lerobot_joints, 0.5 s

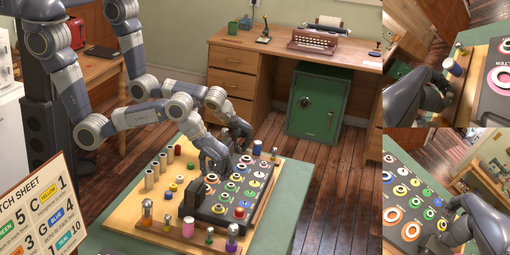R joints -2 29 -3 83 3 -76 -2, 563 -151 991, -1 0 -100, 99 13 -1, 38, tips 15 20 125, 24 73 125, 6 73 125, -10 40 66, -21 39 60. L joints -8 23 0 69 -30 -71 57, 544 226 883, 0 0 -100, -71 -71 0, 8, tips 15 -35 125, 24 -58 126, 6 -56 126, -10 -40 66, -21 -39 60. Torso joints 710. Base. Camera 894 -1287 1754, -30 83 -46, 93 37 6
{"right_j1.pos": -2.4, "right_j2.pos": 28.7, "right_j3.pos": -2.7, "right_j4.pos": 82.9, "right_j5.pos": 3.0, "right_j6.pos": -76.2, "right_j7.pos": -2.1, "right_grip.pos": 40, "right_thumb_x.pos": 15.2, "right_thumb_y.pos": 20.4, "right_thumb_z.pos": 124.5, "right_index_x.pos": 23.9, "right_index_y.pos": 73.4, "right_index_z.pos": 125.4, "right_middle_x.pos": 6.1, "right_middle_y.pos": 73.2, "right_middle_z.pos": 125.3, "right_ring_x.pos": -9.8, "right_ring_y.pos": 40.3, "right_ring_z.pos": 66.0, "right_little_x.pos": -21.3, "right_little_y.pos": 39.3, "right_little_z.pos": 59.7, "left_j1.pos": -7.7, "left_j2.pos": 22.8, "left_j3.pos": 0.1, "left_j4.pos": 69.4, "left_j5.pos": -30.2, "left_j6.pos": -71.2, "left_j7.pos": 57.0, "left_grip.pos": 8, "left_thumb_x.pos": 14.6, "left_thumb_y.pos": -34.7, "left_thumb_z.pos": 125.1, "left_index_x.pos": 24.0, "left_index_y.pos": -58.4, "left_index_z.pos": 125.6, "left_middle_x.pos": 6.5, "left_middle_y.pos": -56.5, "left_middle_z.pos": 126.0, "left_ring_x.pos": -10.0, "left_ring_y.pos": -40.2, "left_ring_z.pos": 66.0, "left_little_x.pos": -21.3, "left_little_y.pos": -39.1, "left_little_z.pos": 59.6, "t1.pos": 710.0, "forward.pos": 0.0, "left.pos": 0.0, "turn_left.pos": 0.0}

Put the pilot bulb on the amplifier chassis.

{"right_j1.pos": -7.7, "right_j2.pos": 8.3, "right_j3.pos": -6.3, "right_j4.pos": 103.5, "right_j5.pos": -2.5, "right_j6.pos": -76.3, "right_j7.pos": 6.2, "right_grip.pos": 40, "right_thumb_x.pos": 15.3, "right_thumb_y.pos": 20.2, "right_thumb_z.pos": 124.6, "right_index_x.pos": 24.0, "right_index_y.pos": 73.3, "right_index_z.pos": 125.7, "right_middle_x.pos": 6.1, "right_middle_y.pos": 73.3, "right_middle_z.pos": 125.3, "right_ring_x.pos": -9.8, "right_ring_y.pos": 40.4, "right_ring_z.pos": 66.2, "right_little_x.pos": -20.9, "right_little_y.pos": 39.3, "right_little_z.pos": 59.1, "left_j1.pos": -7.6, "left_j2.pos": 23.6, "left_j3.pos": 0.1, "left_j4.pos": 73.0, "left_j5.pos": -29.1, "left_j6.pos": -74.6, "left_j7.pos": 53.8, "left_grip.pos": 0, "left_thumb_x.pos": 16.6, "left_thumb_y.pos": -47.0, "left_thumb_z.pos": 120.9, "left_index_x.pos": 22.9, "left_index_y.pos": -52.9, "left_index_z.pos": 123.6, "left_middle_x.pos": 5.6, "left_middle_y.pos": -51.0, "left_middle_z.pos": 122.9, "left_ring_x.pos": -10.0, "left_ring_y.pos": -40.2, "left_ring_z.pos": 63.0, "left_little_x.pos": -20.9, "left_little_y.pos": -39.1, "left_little_z.pos": 56.5, "t1.pos": 710.1, "forward.pos": 0.0, "left.pos": 0.0, "turn_left.pos": 0.0}
